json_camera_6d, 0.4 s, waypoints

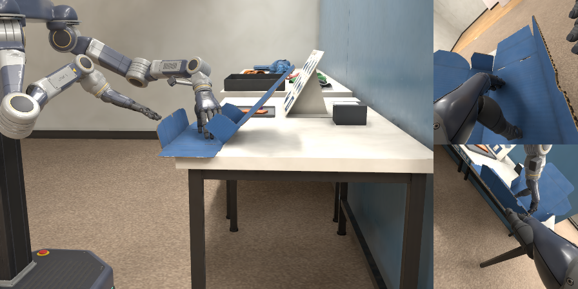R -292 -53 1540, 10 97 23, 96 -16 24, 29, tips 55 104 74, 26 140 101, 2 156 99, -18 145 98, -40 122 85. L -41 -39 1577, 3 98 19, -26 -18 95, 96, tips 16 10 123, 21 -106 124, 4 -106 125, -12 -107 122, -28 -103 103. Base. Camera 1090, -1 -98 -21
{"right": {"position": [-0.292, -0.053, 1.540], "rotation": [-0.271, -0.198, 0.942, 0.957, -0.162, 0.242], "gripper": 0.029, "thumb": [0.055, 0.104, 0.074], "index": [0.026, 0.140, 0.101], "middle": [0.002, 0.156, 0.099], "ring": [-0.018, 0.145, 0.098], "little": [-0.040, 0.122, 0.085]}, "left": {"position": [-0.041, -0.039, 1.577], "rotation": [-0.966, 0.079, -0.247, -0.258, -0.175, 0.950], "gripper": 0.096, "thumb": [0.016, 0.010, 0.123], "index": [0.021, -0.106, 0.124], "middle": [0.004, -0.106, 0.125], "ring": [-0.012, -0.107, 0.122], "little": [-0.028, -0.103, 0.103]}, "base": [0.000, 0.000, 0.000]}

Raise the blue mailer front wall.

{"right": {"position": [-0.289, -0.088, 1.464], "rotation": [-0.117, -0.198, 0.973, 0.974, -0.215, 0.073], "gripper": 0.029, "thumb": [0.055, 0.104, 0.074], "index": [0.026, 0.143, 0.097], "middle": [0.004, 0.154, 0.102], "ring": [-0.018, 0.145, 0.098], "little": [-0.040, 0.123, 0.085]}, "left": {"position": [-0.045, -0.029, 1.582], "rotation": [-0.966, 0.068, -0.250, -0.258, -0.201, 0.945], "gripper": 0.086, "thumb": [0.020, 0.008, 0.123], "index": [0.021, -0.106, 0.124], "middle": [0.005, -0.098, 0.127], "ring": [-0.012, -0.107, 0.122], "little": [-0.028, -0.104, 0.103]}, "base": [0.000, 0.000, 0.000]}
